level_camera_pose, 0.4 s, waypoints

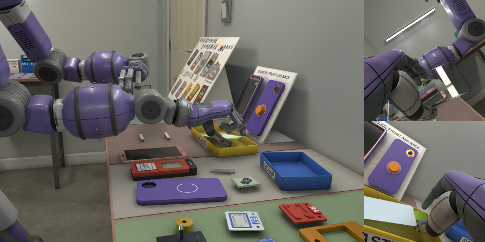R 128 228 747, 61 78 17, 78 -62 7, 13, tips 15 27 124, 15 67 125, 7 43 73, -10 40 65. L -149 166 883, 2 74 -67, -2 67 74, 52, tips 15 -14 124, 24 -85 125, 6 -78 124, -10 -43 56. Base. Camera 268, 0 25 97, 100 -1 0
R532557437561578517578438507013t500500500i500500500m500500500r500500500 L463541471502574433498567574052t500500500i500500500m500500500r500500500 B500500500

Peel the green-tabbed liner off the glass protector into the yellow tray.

R532551430561578518578437508020t500493500i500507500 L465543466501579438494562578038t501491499i498507500m501502500
